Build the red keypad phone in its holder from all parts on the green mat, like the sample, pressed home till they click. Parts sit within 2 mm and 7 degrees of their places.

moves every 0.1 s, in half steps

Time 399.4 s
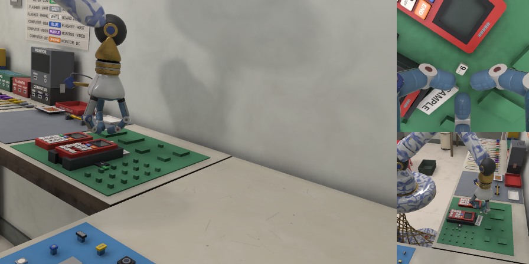C514 R447559450500600499550501587018t500483633i515509633m485508633e379457428

hold
hold
R502514499
R502526499
R500532500
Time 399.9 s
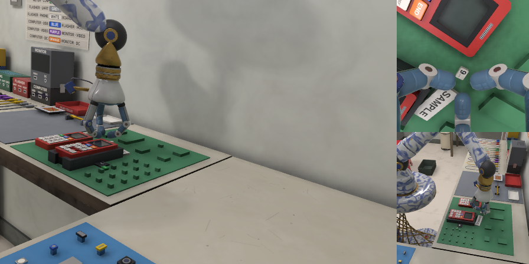C514 R447562450500600499550501587018t500483633i515509633m485508633e380459429

R500528500
R499520498
R499512498
hold
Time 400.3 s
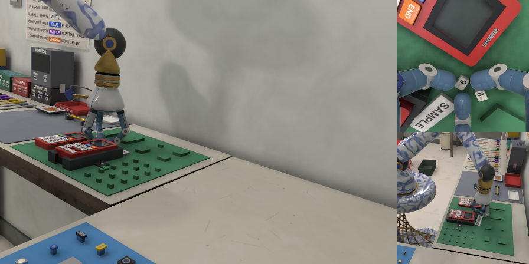C514 R447566450500600499550501587018t500483633i515509633m485508633e381461430

hold
Rt500503500i497498500m503499500
R500500500t500505500i496497500m505498500
Rt500505500i495497500
Rt500501499i498499499m502499499
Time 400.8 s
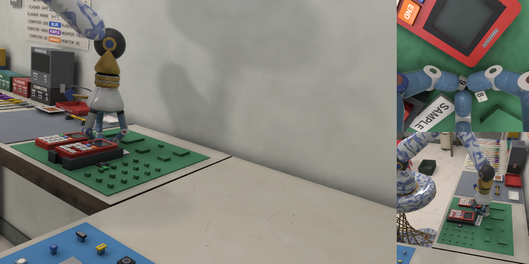C514 R447566450500600499550501587010t500487633i511507633m489507633e381461430

Rt500503497i495497496m505497496
hold
Rt500504498i495497497
Ri494497496m506497496
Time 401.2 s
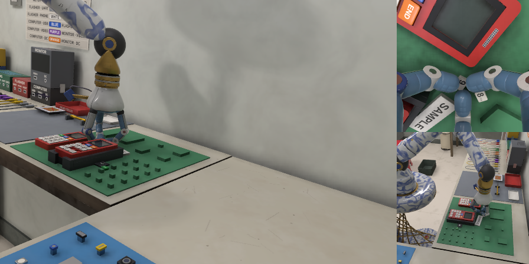C514 R447566450500600499550501587009t500487632i511506632m489506632e381461430

Rt500505498i493496496m507496496
Rt500505497i493496495m507496495
Rt500506496i492495494m508495494
hold
R501492497t500507496i491494493m509494493
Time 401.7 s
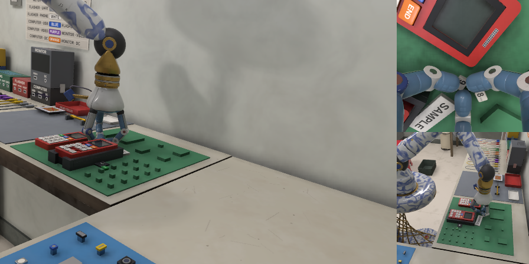C514 R447566450500600499550501587009t500487632i511506633m489506633e381461430

R500482496
R499470483t500508495i489494492m511494492
R498462466500502500500
R496458445500504500500t500509494i488493491m512493491e486464471
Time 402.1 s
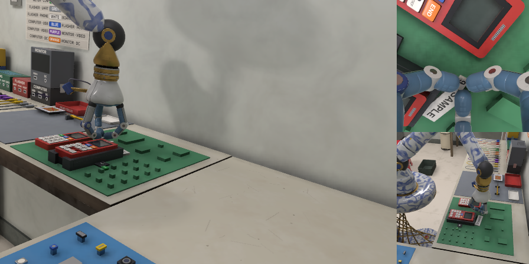C514 R447561446500600499551501586009t500487633i511506633m489506633e380456427

R495460426500506500500
R493464414500506500500
R495468407498506501500
R495478407498506501500e496466460
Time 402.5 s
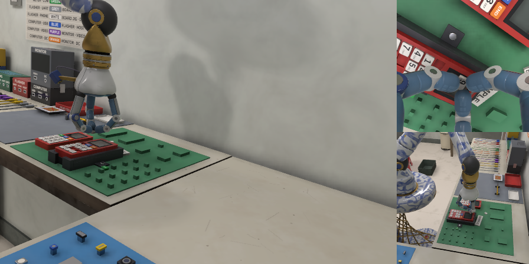C514 R446553429500600500554500584009t500487633i511506633m489506633e378446417

R493492414498506501500
R495508433
R498518449497502499500
R500518470
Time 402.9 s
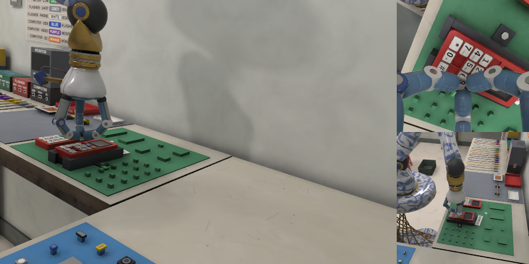C514 R445554413501600500557500582009t500487633i511506633m489506633e380442412

R498516486
hold
R499502498
hold
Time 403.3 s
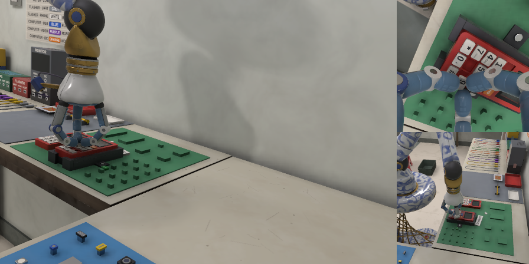C514 R445556411501600499557500582009t500487633i511506633m489506633e381443412

hold
R502508499501502502500
R503514501t500510493i488493490
R503514501
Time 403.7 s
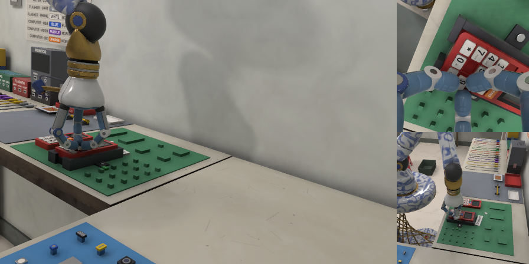C514 R445558411500600499557501582009t500487633i511506633m489506633e382443413

R500510500
R500506500
R500504500t500507495i490494493m510495493
Rt500503498i497498498m503498498
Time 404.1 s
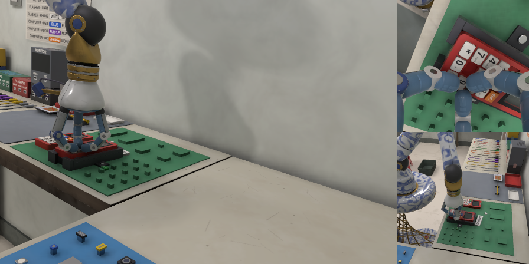C514 R445559411500600499557501582009t500487633i511506633m489506633e383444413

Rt500499500i501500500m499500500
Rt500498500i501501500m499501500
Ri502501500m498501500
hold
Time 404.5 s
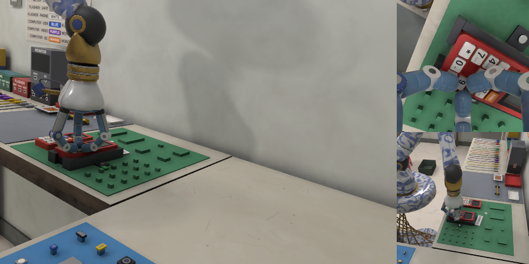C514 R445559411500600499557501582011t500486632i511507632m489507632e383444413

hold
R500498500t500498501i502501501
R500494500t500502501i499499501m502499501
R499494498t500505500i496498500m504498500
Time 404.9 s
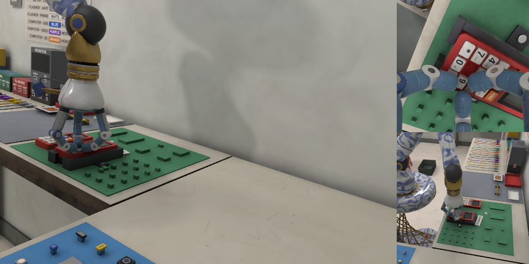C514 R445559411500600499557501582011t500487633i512507633m488507633e383444413

R497494497m504497500
Rt500505500i495497500m505497500
Rt500505500i496498500m504497500
R502502499t500505500i496498500m505497500
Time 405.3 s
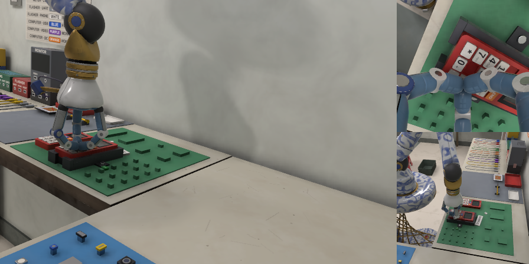C514 R445558411500600499557501582000t500492633i507504633m493504634e382443412

Rt500501499i498499499m502499499
R500504500t500503497i496497497m505497496
R500508500t500504497m505497496
R500510500t500504498i496497497
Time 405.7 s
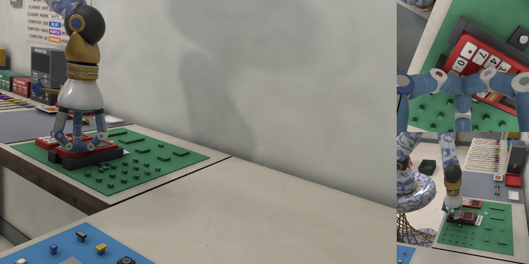C514 R445559411500600499557501582000t500493633i507504633m494504633e383444413

R498510501t500505497i494496496m506496496
Rt500508495i489494492m511494492
Rt500511493i486492489m514492489
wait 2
Rt500509494
hold
R498500501
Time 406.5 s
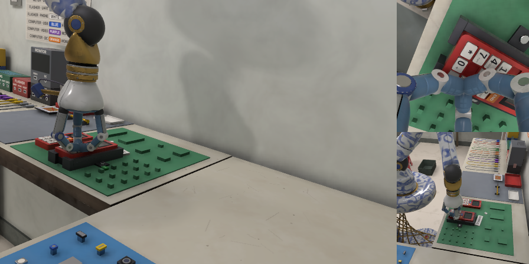C514 R445559411500600499557500582000t500494632i506504632m494504632e383444413

R498490501
R499486503t500506495i490494492m510494491
R501486506t500498498i499499496m501499496e490500502
R503490512500496500500t500490501i507503500m493503500e492504508
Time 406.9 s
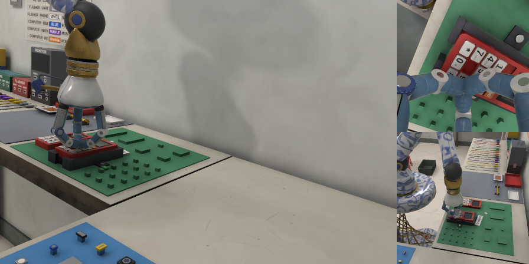C514 R445557412500600499557500582000t500494631i506504632m494504632e381443412

R502494521500490500500t500489502i509505501m491505501
R504496529500480500500t500491502m492504501
R506498534500472500500
R508500538500460500500m498501500
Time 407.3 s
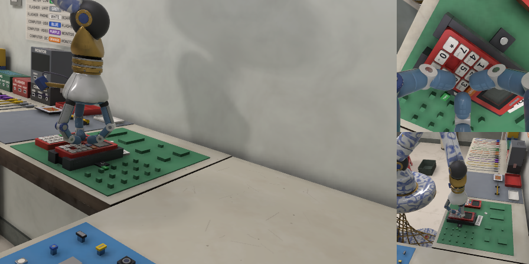C514 R446556417500600499546501589017t500483633i514508633m486508632e381444414

R506500539500452500500
R506500539500444500500
R506500539501436502500
R505500537503430501500e513502499
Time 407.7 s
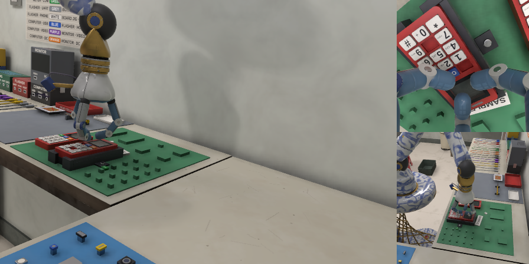C514 R447556426500600498506502600018t500483633i515509633m485508632e384444413

R505500537503428501500
R506502539500426500500
R508502538500426500500
R505502537503426501500
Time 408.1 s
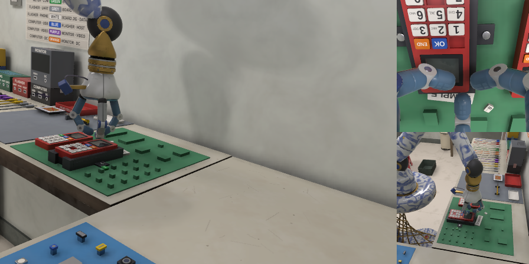C514 R448557434500600498453501588018t500483633i515509633m485508632e387445414

R505502537503426501500
R506502539500428500500e513508505
R506502539500434500500e513512510
R505504537501440502500e514510507
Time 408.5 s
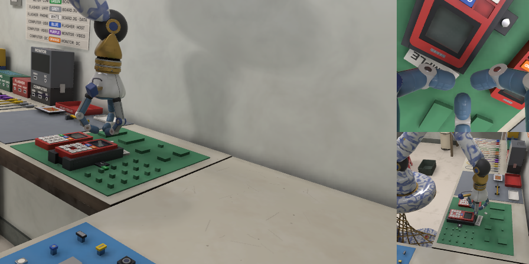C514 R449557442500600498414501552018t500483633i515509633m485508632e390447414

R507504536503444501500e516512506
R507504536502454499500
R504506535502464499500
R504506529500476500500
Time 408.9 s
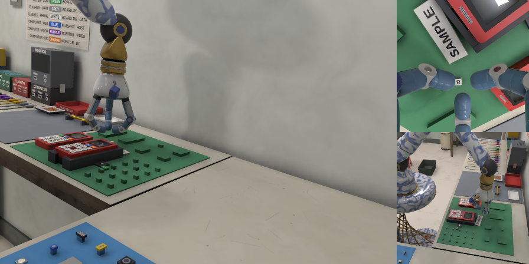C514 R450558450500600499402500519018t500483633i515509633m485508632e393450416

R503504523500486500500
R503504516502492499500
R502504510
hold
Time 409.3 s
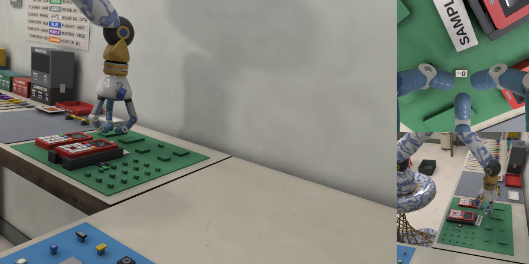C514 R451559454500600499401501511018t500483633i515509633m485508632e394451418

hold
hold
R501512502
R501524502502502499500
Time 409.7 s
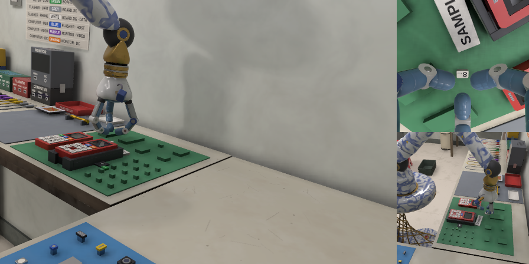C514 R451561455501600499401501512018t500483633i515509633m485508632e395452418

R501528502
R501526502501502497500
R501520502
R500512500
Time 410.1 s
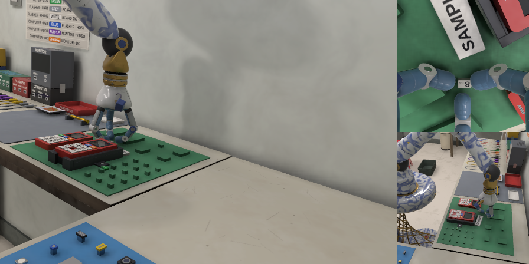C514 R451566455502600500401502513018t500483633i515509633m485508632e396454420

hold
hold
R500500500t500503500i497498500m502499500
R500502500t500506500i495497500m504498500
Rm504498500
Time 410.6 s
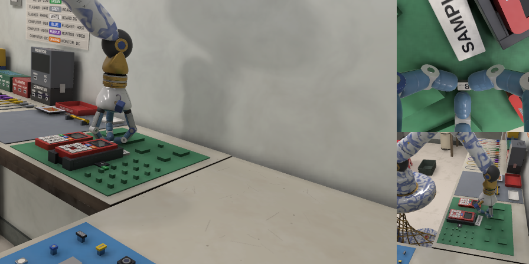C514 R451566455502600500401502513012t500486633i512507633m487507633e396454420

Rt500504500i496498500m504498500
Rt500502499i496498498m504498498
Rt500503498i495497496m505497497
Rt500503497m505497496
Ri494497495m506497496
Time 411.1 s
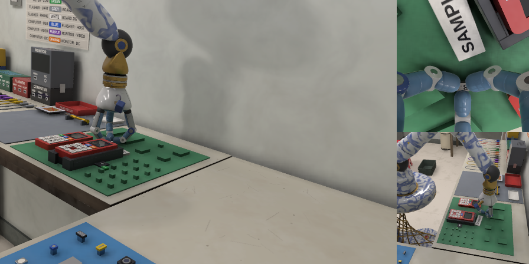C514 R451566455502600500401502513009t500488633i511506633m488506633e396454420

Rt500504497m506497495
Ri493496495m507496495
Rt500505496i492496494m508496494
hold
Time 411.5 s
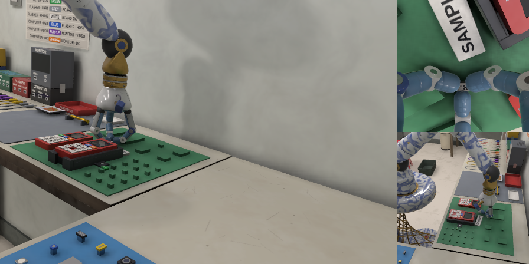C514 R451566455502600500401502513009t500488633i511506633m488506633e396454420

R499492498t500506496i491495493m509495494
R499484492500502500500i490495493m510495493
R494478481500508500500t500507495i489494492m511494492
R491472469500518500500
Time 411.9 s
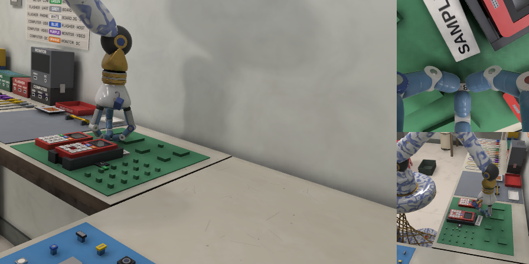C514 R451564453502600500401502516009t500488632i511506633m488506633e395452418

R486468452500532500500t500508494i488493490m512494491
R484466437501544502500e470464471
R482468427499556503500
R480470422498562501500
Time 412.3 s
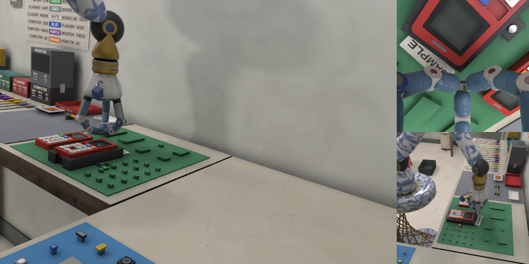C514 R448557440501600501411501545009t500488632i511506633m488506632e389444412

R479474420498566501500
R478478418498566501500
R480486422498558501500
R482496427498548501500
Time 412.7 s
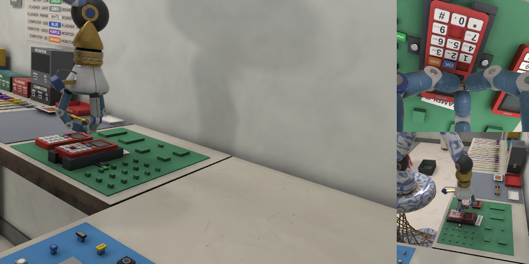C514 R443553423501600501440500580009t500488632i511506633m488506632e384437402

R486508443498536501500
R491516458498524501500e498500501
R495518474498512501500
R497514488498504501500
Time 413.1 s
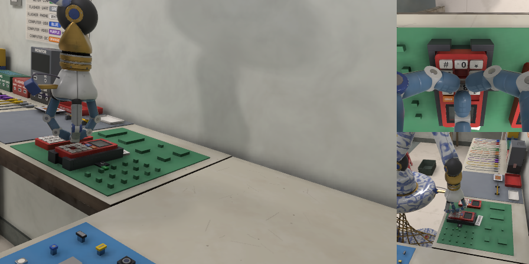C514 R441555414501600500457500590009t500488632i511506633m488506632e383436400

R500508496
R499502498
hold
hold
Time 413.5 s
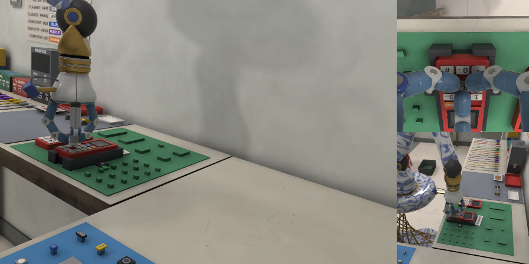C514 R441556413501600500457501590009t500488632i511506633m488506632e384436401

R500506500
R500512500499500498500
R500514500
R500510500
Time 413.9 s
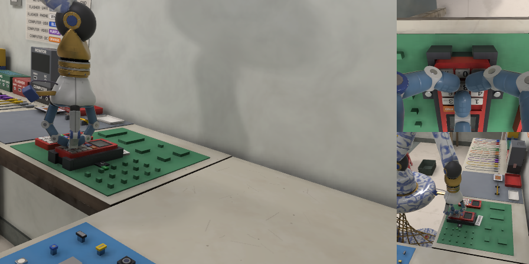C514 R441558413501600499457501590009t500488632i511506633m488506632e384437402

R500506500
R500504500t500507496i490495493m510495493
Rt500502499i497498498m504498498
Rt500499500i501500500m499500500
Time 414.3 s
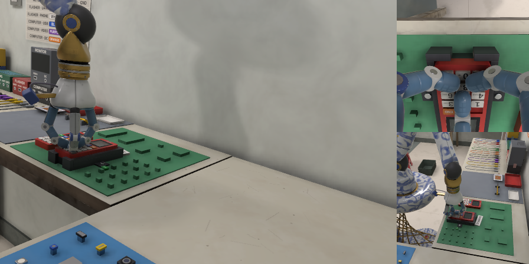C514 R441559413502600499457501590009t500488633i511506633m488506633e385437402

Rt500498500i501501500m499501500
Ri502501500m498501500
hold
hold
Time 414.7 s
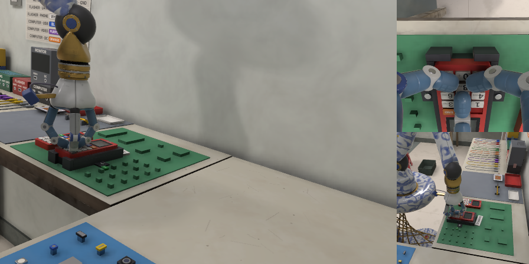C514 R441559413502600499457501590011t500486632i511506632m488506632e385438403

R500498500
R500494500t500502501i498500501m502500501
R501494502t500505500i496498500m504498500
R501494502t500505500i496498500
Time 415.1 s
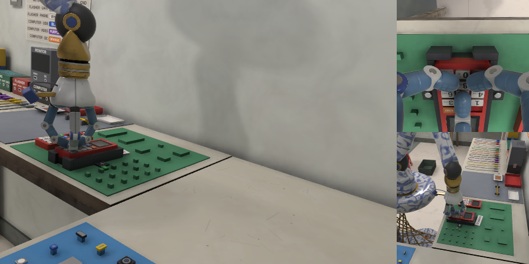C514 R441558413502600499457501590009t500488633i511506633m488507633e385437402

Rt500505500i496497500m505497500
Rt500505500i496498500m504498500
R502500499t500505500i496498500m504498500
R502502499t500501499i499499499m501500499
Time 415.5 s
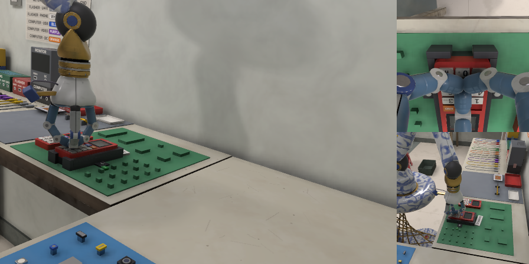C514 R441558413502600499457501590000t500493633i507505634m492505633e384437402

R500506500t500503498i496497497m504497497
R500508500
R500508500
R500510500t500507496i492495494m508495494
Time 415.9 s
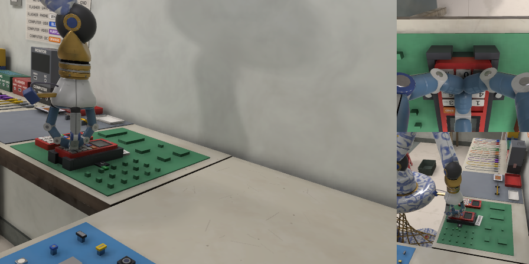C514 R441559413502600499457501590000t500493633i507504633m493504633e385437402

Rt500510493i487492490m512493490
Rt500511493i486491489m513492490
hold
hold
R500496500t500509494
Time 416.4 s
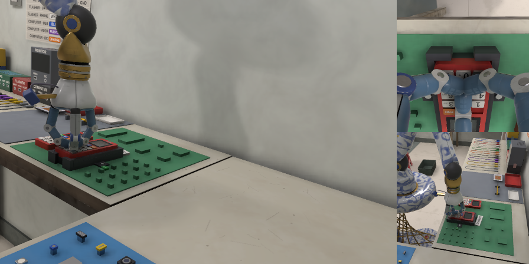C514 R441559413502600499457501590000t500494632i506504632m494504632e385438403

R500488500m512493491
R506482499501498502500t500504495i493495493m507496493
R516484497503494501500t500496499i502501498m498501498
R532492493506482504500t500489500i508504500m492504500
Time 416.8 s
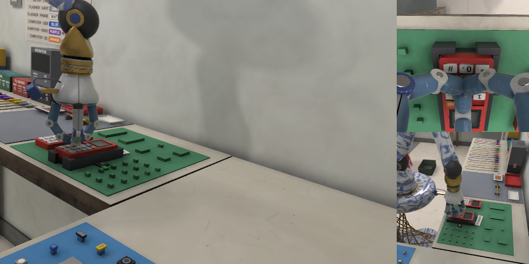C514 R442556413501600500455500589000t500493632i506504631m494504631e385437401

R545498489509470507500t500490501i509505501m491505501
R556504485512458508500m493504502
R560506483514452507500
R551508487513458505500e557520495
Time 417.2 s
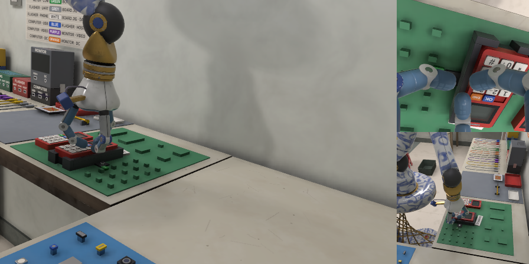C514 R453557410494600507432491573017t500483633i515508632m486508632e398440399

R540510492510468502500
R527510493506480499500
R517508495
hold
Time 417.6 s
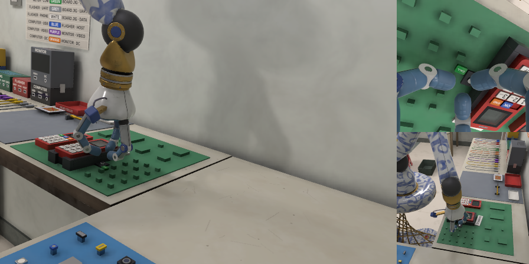C514 R460559409492599510421487561018t500483633i515509633m485508632e405443399

hold
hold
R500500500500498500500
hold
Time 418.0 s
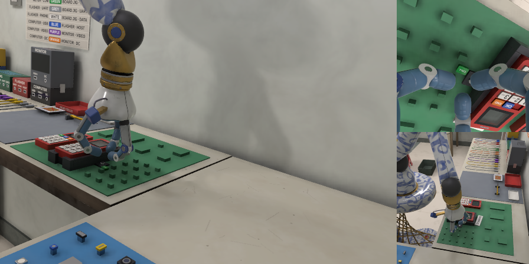C514 R460559409492599510421487560018t500483633i515509633m485508632e405443399

hold
R498512501t500502500i498499500m501499500
R499526503t500503498i497498498m503498498
R500530504499500498500t500501500i499499500m501499500
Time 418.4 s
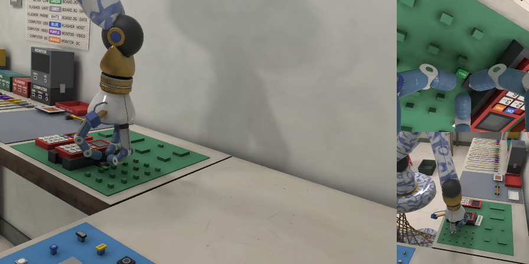C514 R460562409492599510421487560016t500484632i514508632m486508632e406444400

R499528503
R498520501
R498512501
hold
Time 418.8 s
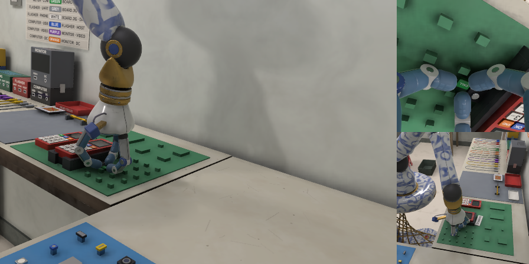C514 R460566409492599510421488560015t500484633i514508632m487507632e408446401

R500502500
hold
Rt500505500i496498500m504498500
hold
